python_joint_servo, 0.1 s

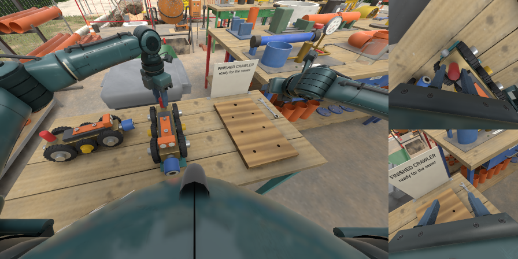R joints 82 67 -85 118 35 -66 -108, 561 -317 1005, 81 -14 -58, -17 -99 0, 68. L joints 90 28 -85 81 89 -95 -168, 530 132 969, 0 0 -100, -65 -76 0, 35. Torso joints 371. Base. Head 0 50. Camera 106 0 1294, 64 0 -77, 0 -100 0
right.servo_j([1.432, 1.175, -1.479, 2.056, 0.618, -1.145, -1.885])
right.gripper.move(0.068)
left.servo_j([1.575, 0.490, -1.479, 1.410, 1.561, -1.663, -2.929])
left.gripper.move(0.035)
torso.move(0.371)
base.move(0.000, 0.000, 0.000)
head.move(0.001, 0.872)

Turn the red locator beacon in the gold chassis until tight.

left.servo_j([1.572, 0.485, -1.466, 1.404, 1.555, -1.674, -2.612])
